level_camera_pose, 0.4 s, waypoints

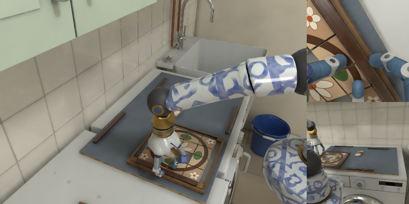R 48 599 550, 9 99 7, -100 9 -2, 39, tips 0 -26 146, 23 13 147, -25 15 147. Base. Camera 651, 1 55 83, 100 -2 0
R512650388509599507400509498039t500500500i500500500m500500500 B500500500

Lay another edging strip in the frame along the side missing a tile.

R513644388502600501426501567036t500499500m503498499
